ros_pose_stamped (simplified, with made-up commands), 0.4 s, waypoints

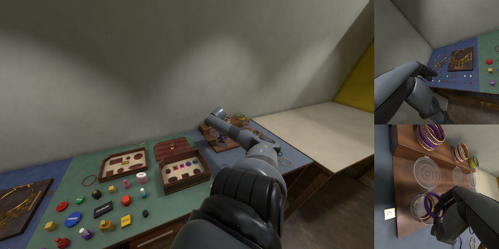R 211 -793 74, -32 29 -90, -4 -96 -29, 0, tips 17 36 107, 24 51 108, 6 44 68, -13 41 60. L 537 273 383, 0 0 -100, -100 0 0, 96, tips 17 13 122, 29 -106 123, 6 -107 125, -18 -107 121. Base. Head -60 33. Camera 95 -77 643, 42 -73 -55, -87 -50 0
right_pose: {position: {x: 0.2111, y: -0.7925, z: 0.0740}, orientation: {x: -0.975, y: -0.004, z: 0.166, w: 0.148}}
right_gripper: {position: 0.0000}
right_thumb: {thumb_x: 0.0172, thumb_y: 0.0365, thumb_z: 0.1070}
right_index: {index_x: 0.0243, index_y: 0.0515, index_z: 0.1083}
right_middle: {middle_x: 0.0056, middle_y: 0.0439, middle_z: 0.0682}
right_ring: {ring_x: -0.0133, ring_y: 0.0410, ring_z: 0.0605}
left_pose: {position: {x: 0.5368, y: 0.2732, z: 0.3831}, orientation: {x: -0.707, y: 0.707, z: 0.000, w: 0.000}}
left_gripper: {position: 0.0960}
left_thumb: {thumb_x: 0.0169, thumb_y: 0.0127, thumb_z: 0.1220}
left_index: {index_x: 0.0291, index_y: -0.1060, index_z: 0.1235}
left_middle: {middle_x: 0.0056, middle_y: -0.1069, middle_z: 0.1246}
left_ring: {ring_x: -0.0180, ring_y: -0.1070, ring_z: 0.1210}
base: {forward: 0.0000, left: 0.0000, turn_left: 0.000}
head: {pan: -1.048, tilt: 0.578}

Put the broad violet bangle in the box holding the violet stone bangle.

right_pose: {position: {x: 0.2118, y: -0.7928, z: 0.0534}, orientation: {x: -0.975, y: -0.004, z: 0.165, w: 0.147}}
right_thumb: {thumb_x: 0.0175, thumb_y: 0.0379, thumb_z: 0.1066}
right_index: {index_x: 0.0244, index_y: 0.0496, index_z: 0.1071}
right_middle: {middle_x: 0.0056, middle_y: 0.0439, middle_z: 0.0675}
right_ring: {ring_x: -0.0135, ring_y: 0.0410, ring_z: 0.0606}
